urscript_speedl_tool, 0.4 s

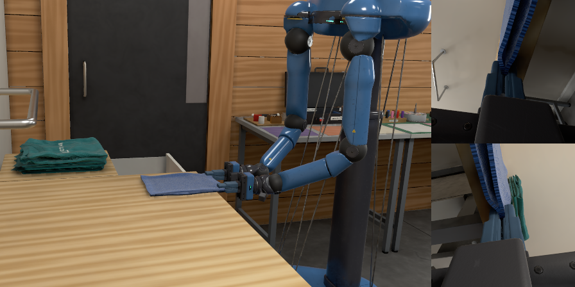R -4 578 1875, -95 0 -33, 0 -100 0, 6. L 44 578 1728, -95 0 -33, 0 100 0, 6. Base. Camera 1384, 1 23 97, 100 -4 0

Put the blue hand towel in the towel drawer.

speedl(in_tool([-0.001, 0.013, 0.004, 0.04, 0.00, 0.00]), a=5) # right
rq_move(243) # right
speedl(in_tool([-0.002, -0.012, -0.001, -0.04, 0.00, 0.01]), a=5) # left
rq_move(254) # left
set_base([0.000, 0.000, 0.000])
